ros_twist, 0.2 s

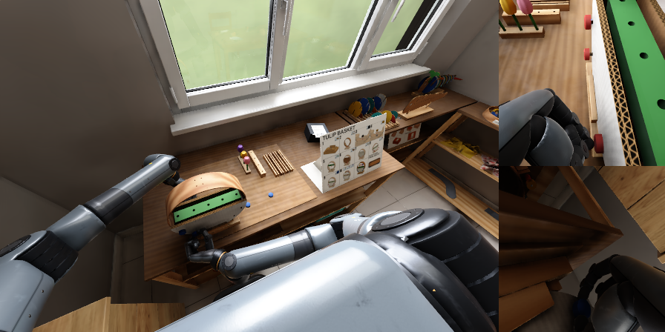R 390 90 89, 98 16 10, -9 87 -48, 9, tips 16 28 107, 25 62 109, 6 44 68, -13 41 60. L 510 89 89, -54 27 -79, -28 83 48, 0, tips 24 -44 81, 23 -46 123, 6 -44 75, -13 -40 67. Base. Head -22 51. Camera 121 -29 744, 59 -24 -77, -38 -93 0

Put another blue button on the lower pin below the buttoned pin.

right_twist: {linear: {x: 0.010, y: 0.005, z: -0.001}, angular: {x: 0.00, y: 0.00, z: 0.00}}
right_gripper: {position: 0.006}
right_thumb: {thumb_x: 0.000, thumb_y: 0.000, thumb_z: 0.000}
right_index: {index_x: 0.000, index_y: 0.000, index_z: 0.000}
right_middle: {middle_x: 0.000, middle_y: 0.000, middle_z: 0.000}
right_ring: {ring_x: 0.000, ring_y: 0.000, ring_z: 0.000}
left_twist: {linear: {x: 0.000, y: 0.000, z: 0.000}, angular: {x: 0.00, y: 0.00, z: 0.00}}
left_gripper: {position: 0.000}
left_thumb: {thumb_x: 0.000, thumb_y: 0.000, thumb_z: 0.000}
left_index: {index_x: 0.000, index_y: 0.000, index_z: 0.000}
left_middle: {middle_x: 0.000, middle_y: 0.000, middle_z: 0.000}
left_ring: {ring_x: 0.000, ring_y: 0.000, ring_z: 0.000}
cmd_vel: {linear: {x: 0.000, y: 0.000}, angular: {z: 0.00}}
head: {pan: 0.00, tilt: 0.00}
